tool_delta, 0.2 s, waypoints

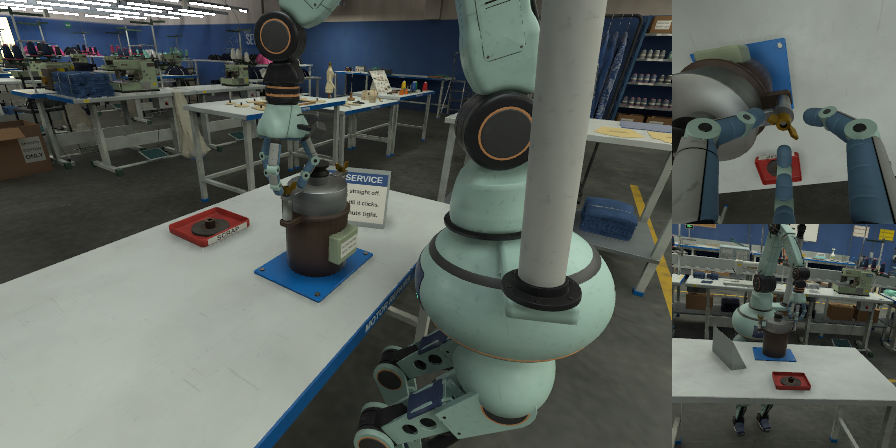R -93 230 653, -1 100 -1, -95 -1 -31, 47, tips 0 -32 146, 27 16 146, -27 16 146. Base. Camera 467, 1 44 90, 100 -3 0

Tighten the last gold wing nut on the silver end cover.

R503508500500500499501t500500500i501500500m500500500 B500500500
